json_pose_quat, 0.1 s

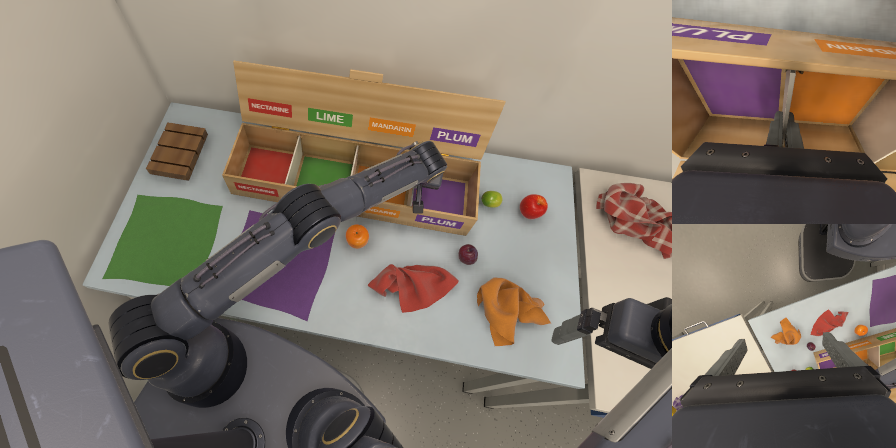R 305 -419 472, 0 0 -100, 0 100 0, 110. L 688 -76 74, 33 9 -94, -26 97 0, 3. Base. Camera 92 -141 1003, 39 19 -90, 44 -90 0
{"right": {"position": [0.305, -0.419, 0.472], "rotation": [0.001, 0.000, -1.000, -0.001], "gripper": 0.110}, "left": {"position": [0.688, -0.076, 0.074], "rotation": [0.171, -0.130, 0.976, 0.024], "gripper": 0.003}, "base": [0.000, 0.000, 0.000]}

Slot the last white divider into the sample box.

{"right": {"rotation": [0.000, 0.000, -1.000, -0.001]}, "left": {"position": [0.689, -0.076, 0.069], "gripper": 0.000}, "base": [0.000, 0.000, -0.001]}
